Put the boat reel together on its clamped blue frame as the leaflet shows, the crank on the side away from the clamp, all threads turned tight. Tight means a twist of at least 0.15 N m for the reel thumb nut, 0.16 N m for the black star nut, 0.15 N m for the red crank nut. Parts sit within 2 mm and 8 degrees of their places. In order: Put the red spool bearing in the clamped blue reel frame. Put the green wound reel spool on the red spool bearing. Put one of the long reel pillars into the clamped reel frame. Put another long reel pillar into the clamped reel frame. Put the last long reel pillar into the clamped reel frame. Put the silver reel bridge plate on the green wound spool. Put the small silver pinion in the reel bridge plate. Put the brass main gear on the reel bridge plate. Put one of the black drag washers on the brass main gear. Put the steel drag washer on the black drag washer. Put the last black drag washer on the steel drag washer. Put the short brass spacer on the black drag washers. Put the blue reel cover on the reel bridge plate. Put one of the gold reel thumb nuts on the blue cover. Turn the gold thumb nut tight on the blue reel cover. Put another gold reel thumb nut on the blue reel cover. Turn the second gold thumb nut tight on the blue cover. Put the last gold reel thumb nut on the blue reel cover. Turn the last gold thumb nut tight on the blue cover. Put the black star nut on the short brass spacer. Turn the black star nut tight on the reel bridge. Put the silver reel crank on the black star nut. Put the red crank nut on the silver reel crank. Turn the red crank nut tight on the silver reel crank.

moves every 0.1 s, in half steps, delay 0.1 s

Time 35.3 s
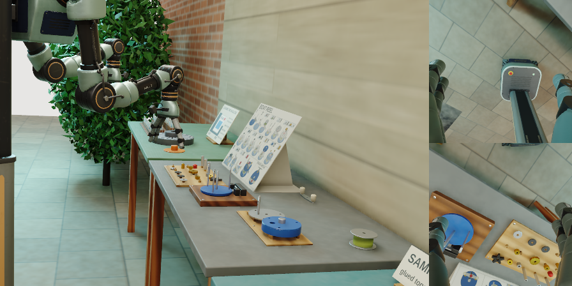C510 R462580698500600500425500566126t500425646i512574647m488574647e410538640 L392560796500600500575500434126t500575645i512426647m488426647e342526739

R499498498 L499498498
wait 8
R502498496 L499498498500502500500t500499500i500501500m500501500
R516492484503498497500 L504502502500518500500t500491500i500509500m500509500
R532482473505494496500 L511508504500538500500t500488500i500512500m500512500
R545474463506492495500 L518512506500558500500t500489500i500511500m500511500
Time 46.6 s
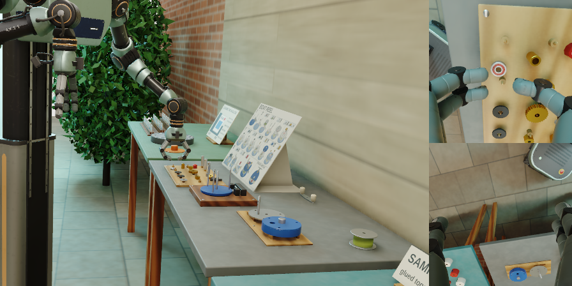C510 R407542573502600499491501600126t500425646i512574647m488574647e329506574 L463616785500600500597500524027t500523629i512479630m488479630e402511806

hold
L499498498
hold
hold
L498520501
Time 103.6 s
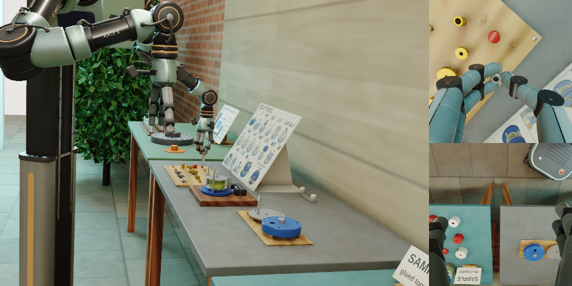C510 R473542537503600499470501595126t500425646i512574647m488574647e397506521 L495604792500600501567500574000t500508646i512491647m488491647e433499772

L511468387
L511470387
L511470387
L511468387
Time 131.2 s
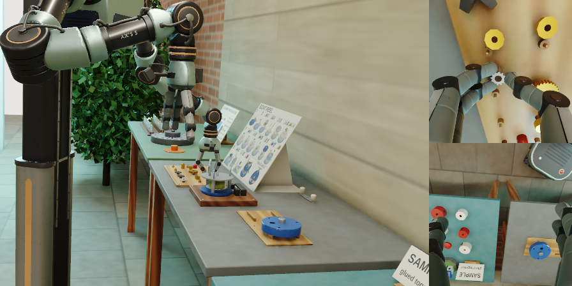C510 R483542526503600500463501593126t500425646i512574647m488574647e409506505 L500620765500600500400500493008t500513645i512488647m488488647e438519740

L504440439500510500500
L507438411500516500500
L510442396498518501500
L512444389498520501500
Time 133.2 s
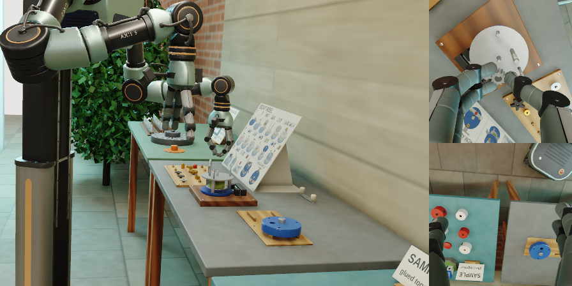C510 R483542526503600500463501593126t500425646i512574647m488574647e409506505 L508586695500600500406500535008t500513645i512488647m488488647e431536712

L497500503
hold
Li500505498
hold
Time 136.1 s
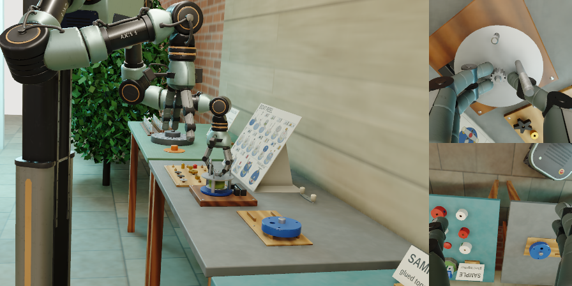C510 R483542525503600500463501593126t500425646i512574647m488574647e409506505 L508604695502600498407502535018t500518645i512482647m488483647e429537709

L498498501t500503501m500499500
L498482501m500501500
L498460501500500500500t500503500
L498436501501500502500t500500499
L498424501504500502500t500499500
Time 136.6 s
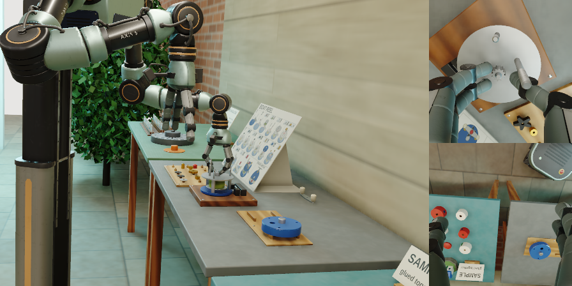C510 R483542526503600500463501593126t500425646i512574647m488574647e409506505 L508600695502600498407502535021t500520646i512482647m488482647e429536710

L500430500504500502500
L500448500m500499500
L500472500
L498490501
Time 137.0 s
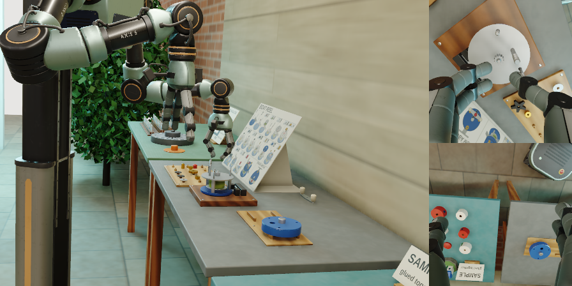C510 R483542525503600500463501593126t500425646i512574647m488574647e409506505 L508587695501600500406501535020t500520646i512482647m488482647e431535713

hold
hold
Lt500503501i500497501m500498501
Lt500516505i500484504m500484504
Lt500532505i500467504m500464504
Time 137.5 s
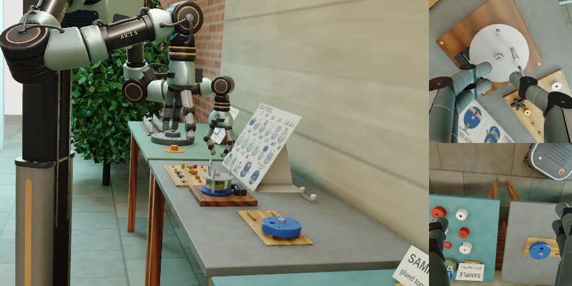C510 R483542526503600500463501593126t500425646i512574647m488574647e409506505 L508586695500600500406500535023t500521646i512481648m488481647e431535713

Lt500546501i500453500m500456501
Lt500540496i500462496m500459496
Lt500525495i500473495m500474495
Lt500514495
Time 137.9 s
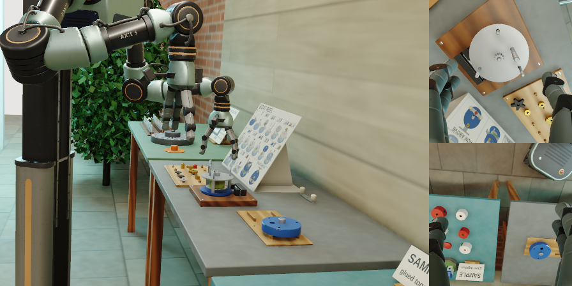C510 R483542526503600500463501593126t500425646i512574647m488574647e409506505 L508586695500600500406500535115t500567649i512436649m488435649e431535713

hold
hold
L497500503t500499500m500500499
L494504515t500494501i500504500m500505500
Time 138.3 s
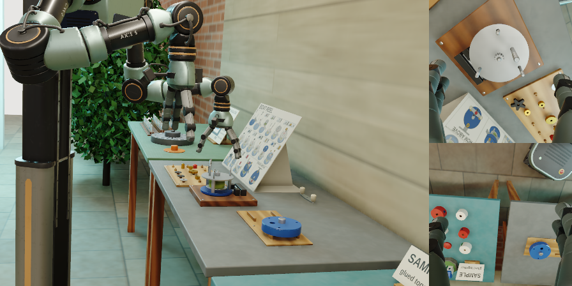C510 R483542526503600500463501593126t500425646i512574647m488574647e409506505 L508586695500600500406500535126t500576645i512427647m488427647e431535713

L489510530
L485514541t500495500m500505500
L484516547t500497500i500503500m500504500
L483516548t500497499i500504499m500504499
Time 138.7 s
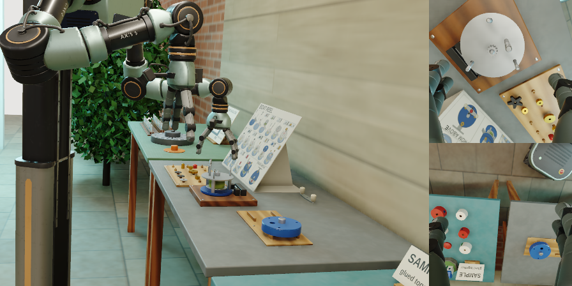C510 R483542525503600500463501593126t500425646i512574647m488574647e409506505 L506588701500600500406500535120t500569646i512431647m488433647e429533719

L483516548m500504500
L483516548t500497500i500503500m500505500
L484516547t500497500i500505500m500505500
L484516547t500497500i500505500m500505500
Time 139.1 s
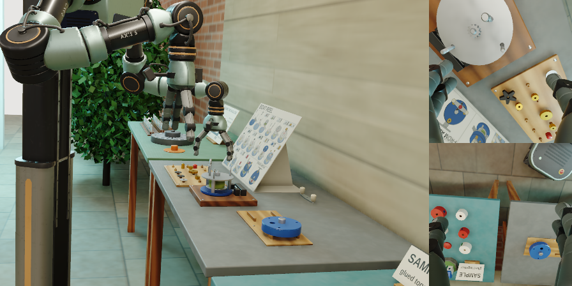C510 R483542526503600500463501593126t500425646i512574647m488574647e409506505 L503592711500600500406500535112t500566646i512435647m488438647e426528730

L484518547t500493500m500505500
L483516548t500497500i500504500m500504500
L483516548t500494500i500505500m500505500
L483516548t500495500i500505500m500505500
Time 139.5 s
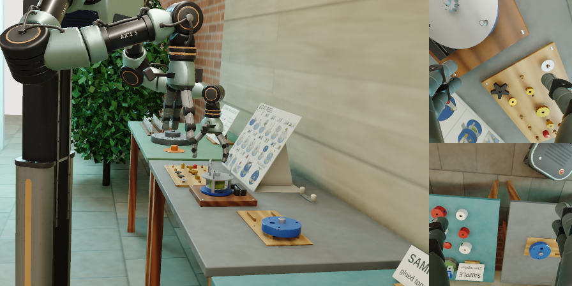C510 R483542526503600500463501593126t500425646i512574647m488574647e409506505 L500596721500600500406500535101t500560646i512441647m488443647e424522738

L484516547t500494500i500505500m500505500
L483516548i500505500m500505500
L484516547t500495500i500505500m500505500
L483518545t500498500i500505500m500504500
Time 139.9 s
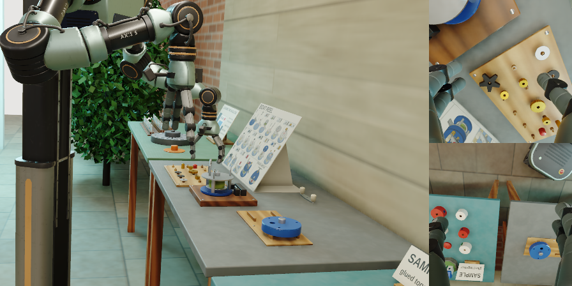C510 R483542526503600500463501593126t500425646i512574647m488574647e409506505 L497599731500600500406500535090t500555646i512447647m488449646e423516745

L483516545t500494500i500505500m500505500
L483516548t500498500i500505500m500504500
L484516547t500494500i500505500m500505499
L484516547t500497500i500505499m500504498
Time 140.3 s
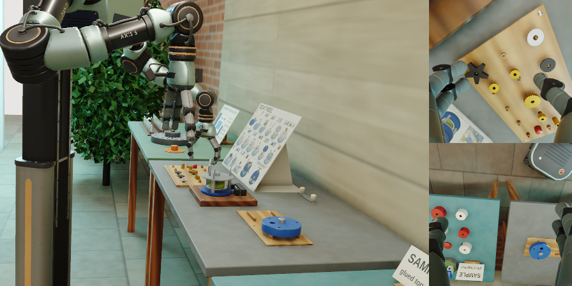C510 R483542526503600500463501593126t500425646i512574647m488574647e409506505 L494603740500600500406500535080t500550646i512452647m488454646e423511749

L483516545t500494497i500505497m500506494
L481516546t500494495i500505495m500504495
L484516547i500505493m500505493
L484516547t500495494i500505493
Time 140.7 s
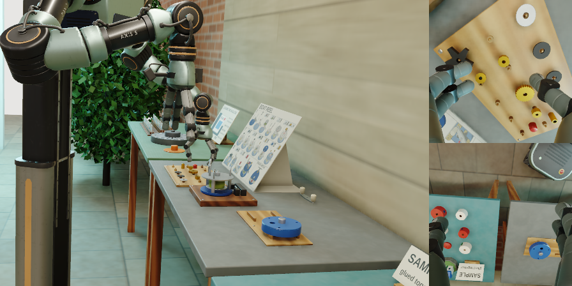C510 R483542526503600500463501593126t500425646i512574647m488574647e409506505 L491607750500600500406500535066t500543642i512459643m488461641e423508752

L483516545t500496498i500501500m500501500
L483516545t500494499i500502502m500502501
L483516545t500498497i500504493m500504493
L483516545500498500500t500498494i500504493m500504493
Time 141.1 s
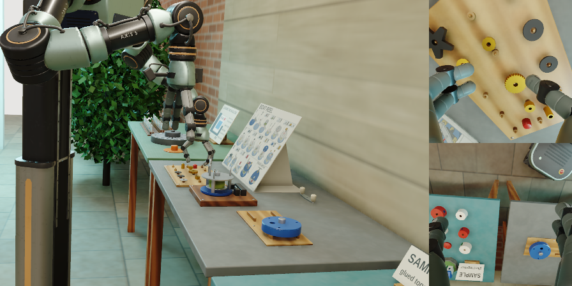C510 R483542526503600500463501593126t500425646i512574647m488574647e409506505 L488611759500600500406500535057t500537639i512462641m488463639e423506753

L483516545t500499493i500503493m500503493
L486514540t500498495i500503496m500503497
L489510530t500498497
L491506518t500498497i500503498
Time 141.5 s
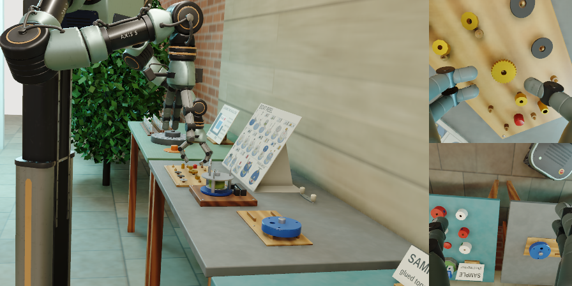C510 R483542526503600500463501593126t500425646i512574647m488574647e409506505 L485614768500600500406500535050t500535632i512468632m488469631e424507752

Lt500497498
Lt500498501
Li500503499m500503499
Lt500499500i500501500m500501500
Li500501499m500501499
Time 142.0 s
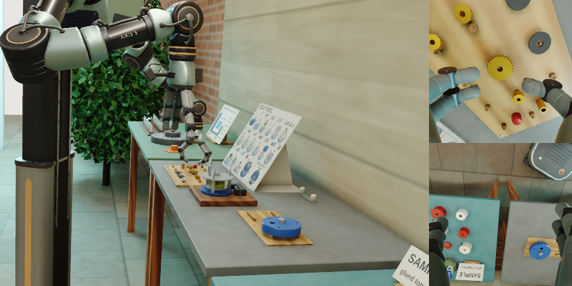C510 R483542526503600500463501593126t500425646i512574647m488574647e409506505 L484615770500600500406500535044t500532631i512471630m488471630e424507752

Li500499500m500499500
L499496498
hold
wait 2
L498520501
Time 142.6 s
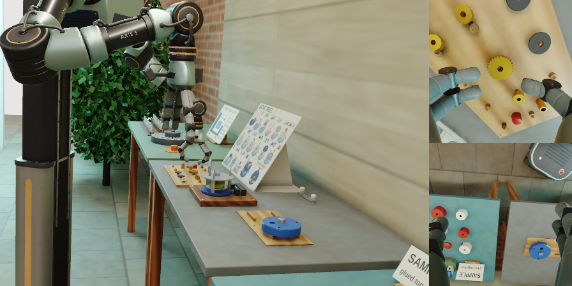C510 R483542526503600500463501593126t500425646i512574647m488574647e409506505 L485614769500600500406500535044t500531630i512471630m488470630e424507752

L498542501
L497552500
L499544498
L499526498
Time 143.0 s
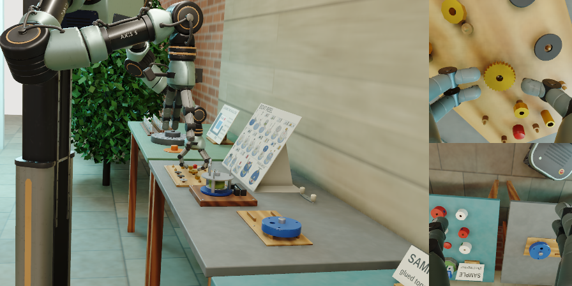C510 R483542526503600500463501593126t500425646i512574647m488574647e409506505 L484623770500600499406500535044t500531630i512470630m488470630e427513747

hold
hold
hold
hold
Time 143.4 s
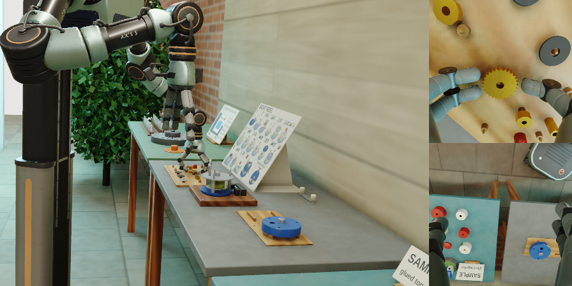C510 R483542526503600500463501593126t500425646i512574647m488574647e409506505 L484625769500600500406500535044t500531630i512470630m488470630e428516744

Lt500494499i500504500m500504500
Lt500487499i500512500m500512500
hold
Lt500493500i500512500m500512500
Lt500503499i500500499m500499499
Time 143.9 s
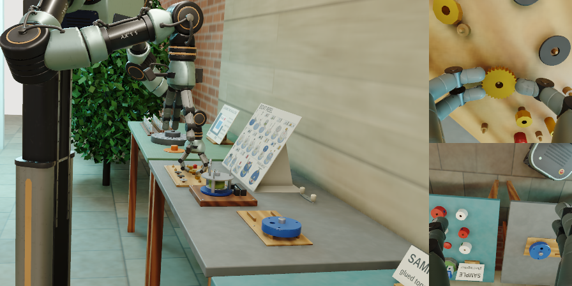C510 R483542526503600500463501593126t500425646i512574647m488574647e409506505 L485625769500600500406500535030t500524630i512476631m488477631e428516744

Lt500500498i500501498m500500498
Lt500498497
Lt500495498i500504499m500503499
Li500504499
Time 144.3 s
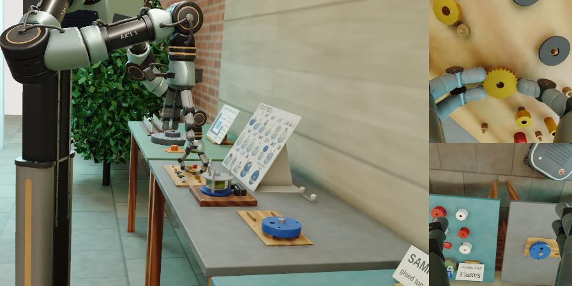C510 R483542526503600500463501593126t500425646i512574647m488574647e409506505 L484625769500600500406500535032t500526629i512477631m488477630e428516744

hold
hold
L497482500m500503499
L499468496500504500500
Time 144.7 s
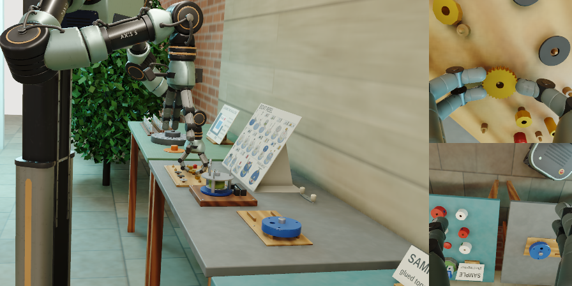C510 R483542526503600500463501593126t500425646i512574647m488574647e409506505 L484625769500600500406500535031t500525629i512477631m488477631e428516745

L507456471500518500500
L516454438500536500500
L523450411500550500500
L527450400500558500500
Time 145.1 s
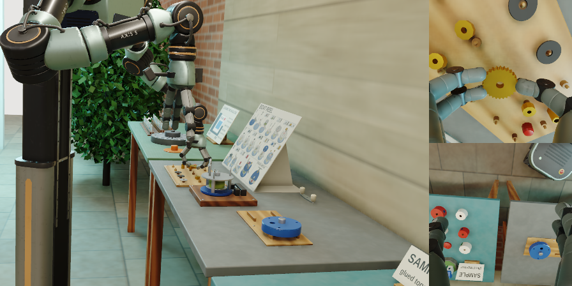C510 R483542526503600500463501593126t500425646i512574647m488574647e409506505 L486618764500600500411500546031t500525629i512477631m488478631e424511749

L530450395500562500500
L529452396500560500500
L529450396498560501500
L527450395498562501500
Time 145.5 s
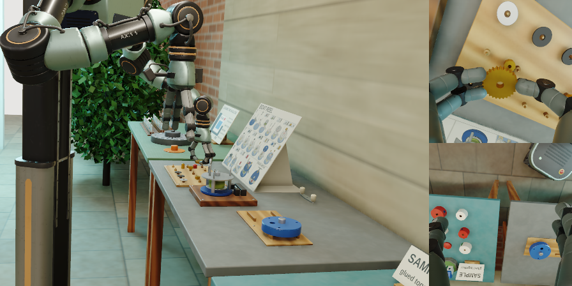C510 R483542526503600500463501593126t500425646i512574647m488574647e409506505 L492608743500600501438499579031t500525629i512477631m488478631e422512748

L529450396497562500500
L529450396499560498500
L530450395500560500500
L529452396500560500500
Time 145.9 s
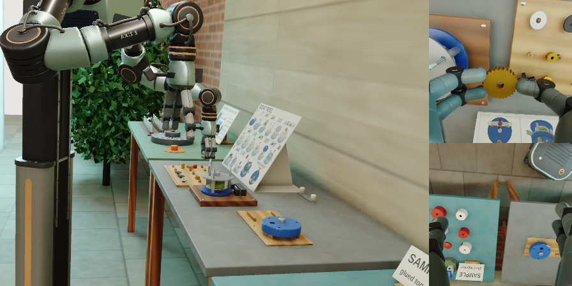C510 R483542526503600500463501593126t500425646i512574647m488574647e409506505 L498598721500600500478500598031t500525629i512477631m488478631e423521739

L528464399500560500500
L525476402500558500500
L520488421498546501500
L514496447500532500500
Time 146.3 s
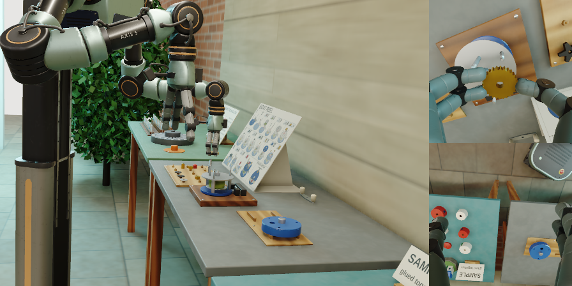C510 R483542526503600500463501593126t500425646i512574647m488574647e409506505 L505590700500600500520500598031t500525629i512477631m488478631e427533718

L505500475500516500500
hold
hold
L498500504500500500500
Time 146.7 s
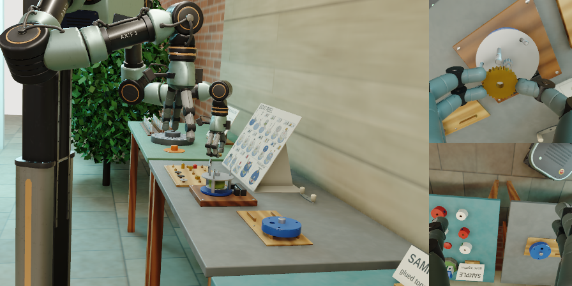C510 R483542525503600500463501593126t500425646i512574647m488574647e409506505 L507590692500600500535500594031t500525629i512477631m488478631e429537709

hold
L496500501
L481506502
L467514504497500500500
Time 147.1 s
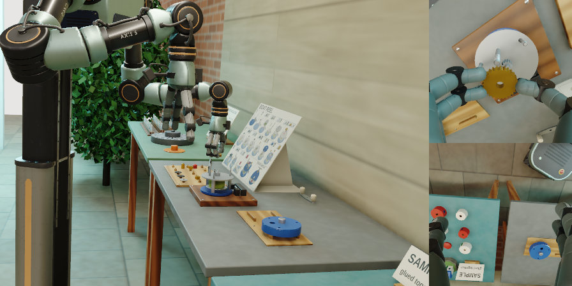C510 R483542526503600500463501593126t500425646i512574647m488574647e409506505 L506590693500600500535500594031t500525629i512477631m488478631e429537709

L471518506
L487518503
L498530501
L500542500
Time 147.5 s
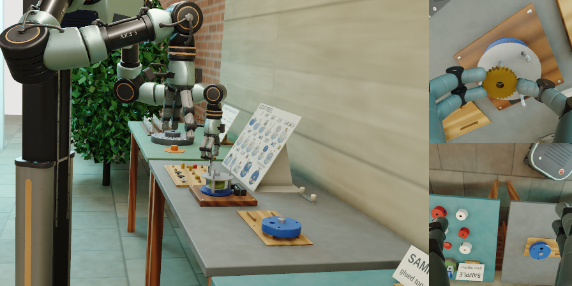C510 R483542526503600500463501593126t500425646i512574647m488574647e409506505 L502594693500600499535501594031t500525629i512477631m488478631e424536711

L500550500
L498550501
L497544500
L497532503
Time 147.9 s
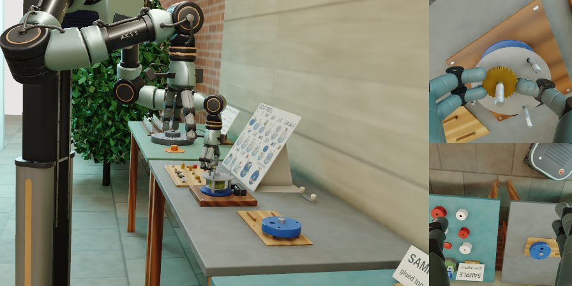C510 R484542525503600500463501593126t500425646i512574647m488574647e409506505 L502604693499600499535501594031t500525629i512477631m488478631e424537708

L498516501i500505498
L498504501
hold
hold
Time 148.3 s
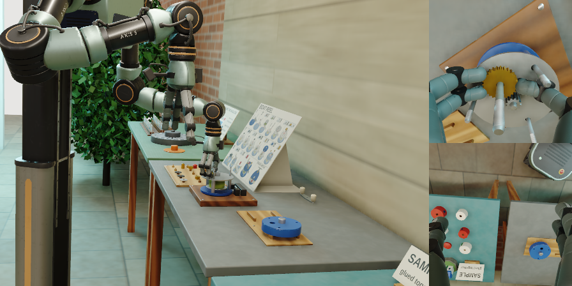C510 R483542525503600500463501593126t500425646i512574647m488574647e409506505 L502608693500600499535501594030t500525629i512477631m488478631e425537706

hold
hold
L497500503
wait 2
Lt500498500i500503499
Lt500499500i500501500m500501500
Lt500501500i500499500m500499500
L500502503t500502500i500498500m500498500
Lt500504500i500496500m500496500
Lt500505500i500495500m500495500
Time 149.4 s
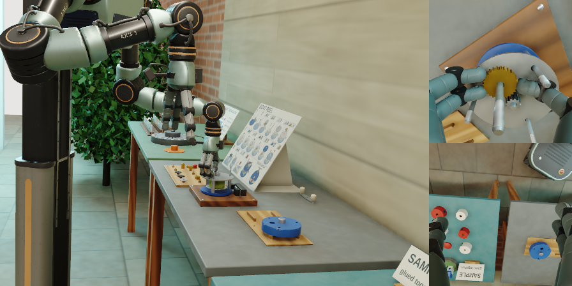C510 R483542525503600500463501593126t500425646i512574647m488574647e409506505 L502608693500600499535501594032t500526629i512476630m488477630e424537706

L498500501t500505500i500494500m500493500
Lt500504501
Lt500503502i500496501m500495501
Li500497501m500496501
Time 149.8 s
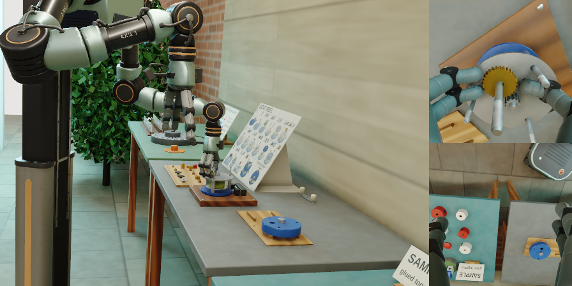C510 R483542525503600500463501593126t500425646i512574647m488574647e409506505 L502608693500600499535501594042t500531629i512471630m488471630e425537707

Lt500502501
Li500499500
Lm500499500
Lm500501500
Lt500499500i500501500
L498498501t500497500
L498476501t500494499i500503499m500503499
